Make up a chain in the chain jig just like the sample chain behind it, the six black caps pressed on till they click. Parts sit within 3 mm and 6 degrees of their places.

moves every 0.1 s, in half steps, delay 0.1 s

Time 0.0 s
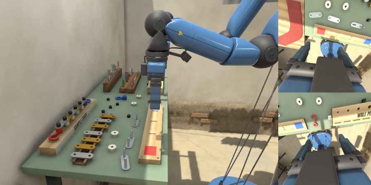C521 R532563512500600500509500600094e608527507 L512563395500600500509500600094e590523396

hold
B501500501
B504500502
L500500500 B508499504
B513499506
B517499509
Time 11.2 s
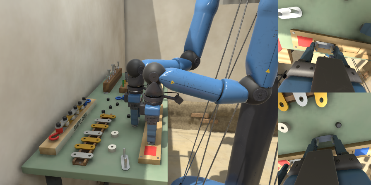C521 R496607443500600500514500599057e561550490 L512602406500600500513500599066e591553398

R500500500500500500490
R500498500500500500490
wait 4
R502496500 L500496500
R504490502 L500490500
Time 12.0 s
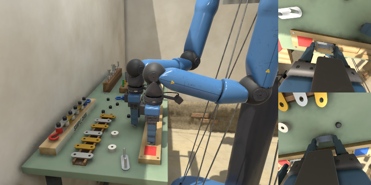C521 R496607443500600500514500599057e561550490 L512602406500600500513500599066e591553398

R513478507 L500478500
R523468512 L500468500
R531466518 L496470494
R538468521500498500500 L489476487500496500504
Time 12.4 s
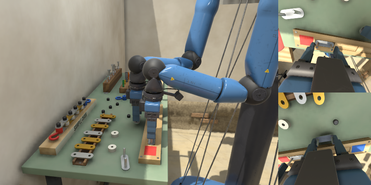C521 R499602445500600500514500599057e563550492 L512597406500600500513500599066e590553398

R542480525 L474482468500490500500
R542492523 L456488449500484500500
R542500523 L443496434500480498500
R540502523 L434504425500478500500
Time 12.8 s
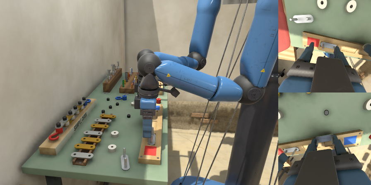C521 R508598450500600500513500599057e571552497 L506593399500600500506500600070e584552398

R538504521500498500500 L434512427498478500500
R536506519 L443518434498480500500
R525506514 L458516451500486502500
R515504509 L476512470500490502500
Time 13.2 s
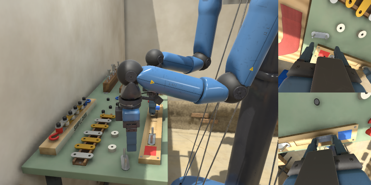C521 R516599454500600500513500599057e579553503 L492596383501600500490500599070e570550394

R508502503 L489506487
hold
hold
hold
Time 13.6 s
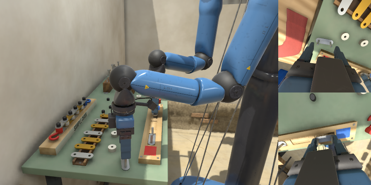C521 R518599455500600500513500599057e581553504 L489597379500600501485499599070e567549393

hold
R498504500507500508500 L500508500
R498510500511500515500 L500518500
R500512500509500513500 L500520500
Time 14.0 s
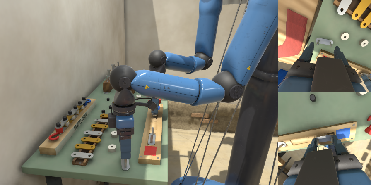C521 R518600456498600502513499599057e581553504 L489598379500600500485500599070e567549393

R502508500 L500518500
R502504498 L502518500
R504502496498500498500 L502520500
R502502496493500492500 L500520500
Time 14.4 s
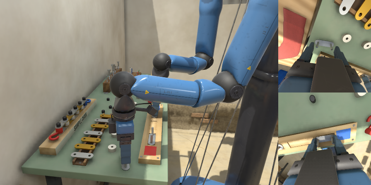C521 R518602455492599506513495599057e582553505 L489602379500600500485500599070e567549393

R500504498491500487510 L500518500500500500460
R500502500493500488509 L500512500500500500460
R500502502495500492500 L500506500500500500460
L500500500500500500460
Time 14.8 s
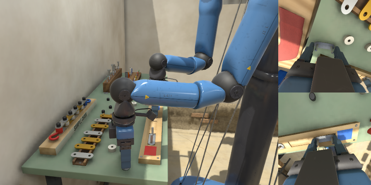C521 R518603455499600501513499599059e581553504 L489606379500600500485500599063e567549393

L500500500500500500490
L500500500500500500490
L500500500500500500490
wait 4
R500496500 L500496500
R500490500 L502490504
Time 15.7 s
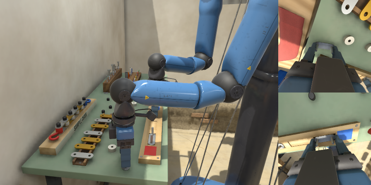C521 R518603455500600500513500599066e581553504 L489607379500600500485500599057e567549393

R500478500 L509478519500502500500
R500470500 L519466537500506500500
R500466504 L531454560500510500500
R503468512500500500470 L542448579500512500500
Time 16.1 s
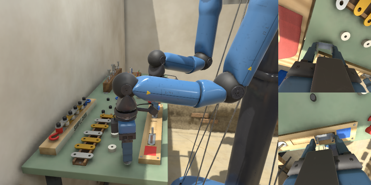C521 R518599455500600500513500599066e580553504 L491602383500600500487500599057e570550394

R506474530 L547452589500514500500
R512484553 L549460593500514498500
R516488579500502500500 L549468595500514498500
R517492595500504500500 L547474595502514500500
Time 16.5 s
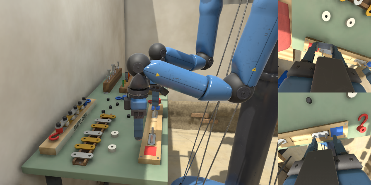C521 R519593462500600500513500599047e583553506 L500592402500600500497500600057e578552398

R520506603502504500500 L547494595502514500500
R520522603 L547518591500514500500
R519532597502502500500 L540540575500512500500
R517536587500504502500 L528552556502508498500
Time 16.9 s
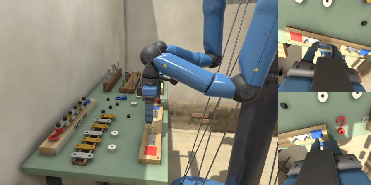C521 R523594484500600500515500599036e597551510 L511591422500600499508501600057e585553400

R511530563 L516540533502504498500
R507522540 L507522516502502500500
R501512518
R500504506502500500500 L500502500
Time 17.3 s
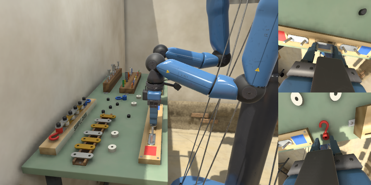C521 R526600498500600499517501599036e605550507 L515599431500600500512500599057e587553400

hold
hold
R500508498 L500506502505500510500
R502514498 L500512502511500517500
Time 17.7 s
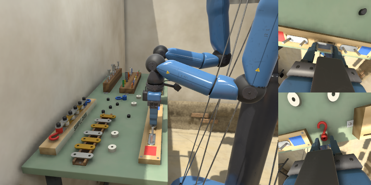C521 R526601499500600500517500599036e605550507 L515599431499600501512499599057e588553400

R502514498 L500510500509500513500
R502514498 L500506500
R500516498 L502504498
R498516500 L504504496498500498500
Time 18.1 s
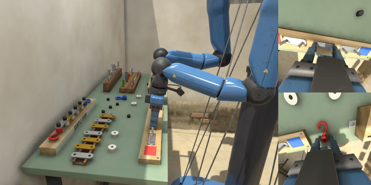C521 R526605498500600500517500599036e606550507 L515602431492599506512495599057e593553398

R498516500 L502502496495500492500
R502514500500500500464 L500504500491500485510
R502508500 L500504502491500489509
R500504500 L500502502496500494500
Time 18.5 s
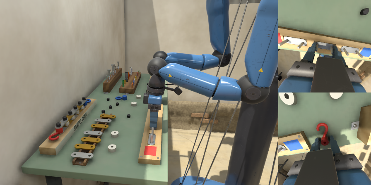C521 R526608498500600500517500599036e606550507 L515602431499600501512499599057e590553399

L500502500
hold
hold
hold
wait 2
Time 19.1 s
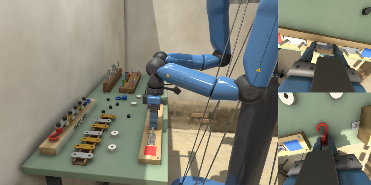C521 R526608498500600500517500599024e605550507 L515603431500600500512500599066e588553400

R502496500 L500496500
R500490496500498500500 L500490500
R497478480500490500500 L500478500
R493466458500480500500 L500468500
R489450433500468500500 L498466498
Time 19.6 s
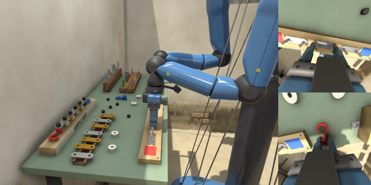C521 R526606496500600500514500599024e605550508 L515600431500600500512500599066e588553400

R485438411500458500500 L497472490
R484440399500454500500 L490480469
R482450395498452498500 L480486445500502500466
R482470393498450498500 L470488420
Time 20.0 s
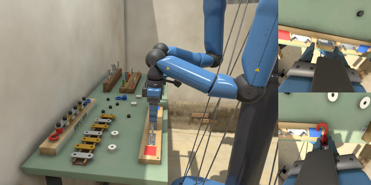C521 R523594479499600501485499599024e595552511 L514594428500600500512500599066e587553400

R484486393500450500500 L463490403
R484494393500450500500 L460492397
R482496393498450500500 L460494393
R482498395498450500500 L462496393
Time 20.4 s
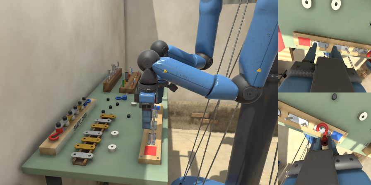C521 R520590455500600501449499586024e579553503 L506592408500600501513499599044e583552399

R482500395498450500500 L460496393498502500500
R484502393498450500500 L460498393
R484502393498450500500 L460500393
R482504395500452500500 L460504395
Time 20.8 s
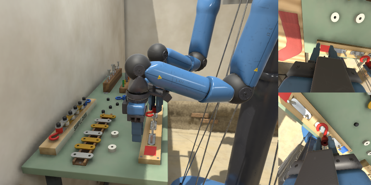C521 R516590432500600500421500561024e568551490 L498591384500600501514499599032e575551395

R482506395500452500500 L460506395
R485506401498454500500 L463506401
R485506413498458500500 L465506410
R489506439498470500500 L475506436
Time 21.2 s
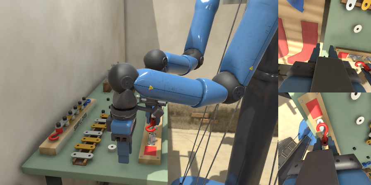C521 R513592409500600501404500528024e559544473 L489593361500600501514499599032e563547387

R493504462498482500500 L485506463
R497500484 L493502484
R500498498
L500498502500502500500
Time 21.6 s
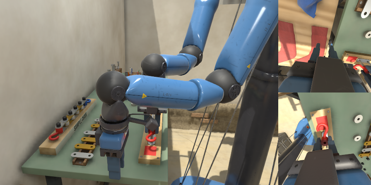C521 R511593399500600500401500513024e555540466 L485594351500600500514500599032e558545382

hold
hold
R500504498
R500508498
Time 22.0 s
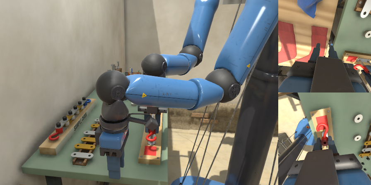C521 R511593400500600500401500513024e555540466 L485594351500600500515500599032e558545382

R500508498
R500510500
R500518502
R500528500
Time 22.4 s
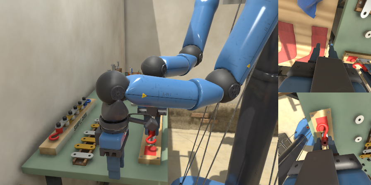C521 R511595399500600500401500513024e555540466 L485594351500600500515500599032e558545382

R500532500
R500530500500502500510
R500520500500502500509
R500508500
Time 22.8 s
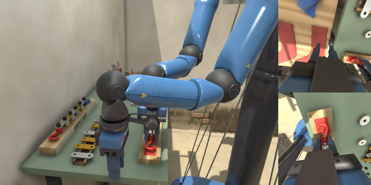C521 R511602399500600500401500514024e555540466 L485594351500600500515500599032e558545382

hold
hold
hold
hold
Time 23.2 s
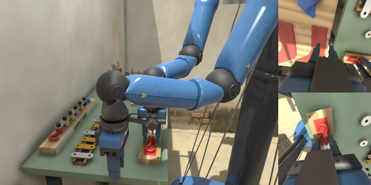C521 R511603399500600500401500514033e555540466 L485594351500600500515500599032e558545382

R500496500
R500490500
R502478500
R500468502
R496464506500504500500
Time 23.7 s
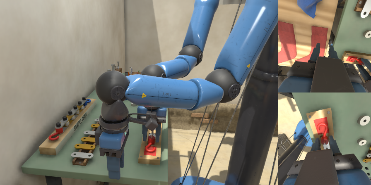C521 R511601399500600500401500514033e555540466 L485594351500600500515500599032e558545382

R489466515500512500500
R472476532500528500500
R456486549500544500500 L498498502
R441494565500558500500 L491498513
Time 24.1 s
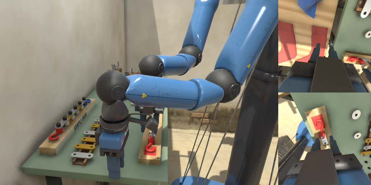C521 R508594403500600500403500525033e554541468 L485594351500600500515500599032e558545382

R433502575500566500500 L482496525
R430508581502570500500 L464498549
R430508579502570500500 L447502570
R430512579500570500500 L438506583
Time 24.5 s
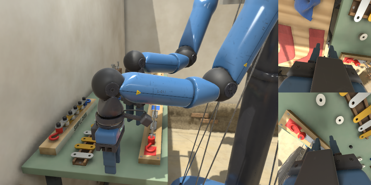C521 R494594418500600500426500567033e550542474 L481593357500600500515500599032e555544384

R430514579500570502500 L432510589
R430518579500570502500 L431516593
R432518577500570500500 L431520591
R435520573500566500500 L434524585
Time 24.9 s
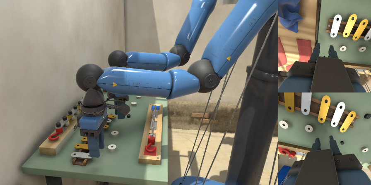C521 R478597436500600500471500596033e545542480 L466596376501600500515500599032e545539389

R443520564502558500500 L442524577
R459516547502542502500 L458520555
R476510528500526502500 L474514534
R489504513500512500500 L489506515
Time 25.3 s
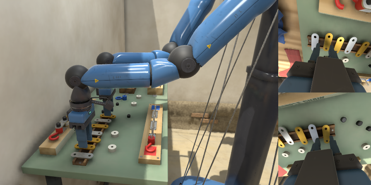C521 R465602450500600500514500599033e538539484 L454601393501600500515500599032e532529395

hold
L502500498
hold
L502502500
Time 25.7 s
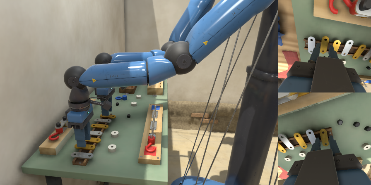C521 R464602451500600500519500598033e536539484 L452602395500600500515500599032e530528396

L502516500
L502528498500498500468
L502520498
L500508500
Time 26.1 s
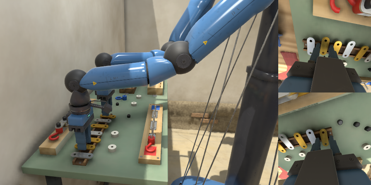C521 R464602452500600500519500598033e537539484 L452606395500600500514500599032e530527396

hold
hold
hold
R500500500
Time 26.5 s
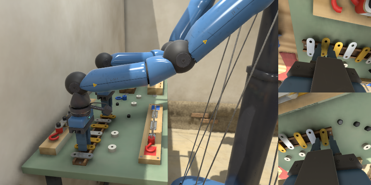C521 R464602451500600500519500598033e537539484 L453606394500600500514500599024e529527396

hold
L500500500
L500498500
L502492500500502500500
L508478503500506500500
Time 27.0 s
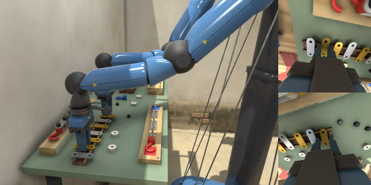C521 R464602451500600500519500598033e537539484 L452606394500600500514500599024e530527396

L521468508500514500500
L545468517500532500500
L570472527500550500500
L593474535500566500500
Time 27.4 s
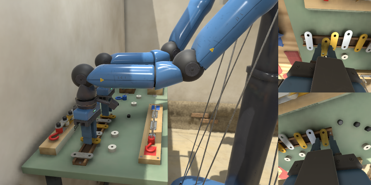C521 R464602451500600500519500598033e537539484 L459600397500600500532500595024e537534397

L607476540500578500500
L611478542500582498500
L612482544500582498500
L612486544500580498500
